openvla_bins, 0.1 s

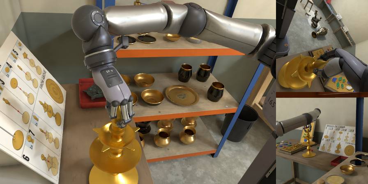R -45 54 481, -11 79 60, 60 54 -60, 25, tips 13 19 104, 21 57 106, 5 57 105, -9 34 51. Base. Camera 578, 10 -80 -60

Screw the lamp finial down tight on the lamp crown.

128 128 128 122 159 153 32 128 128 128 128 128 128 128 128 128 128 128 128 128 128 128
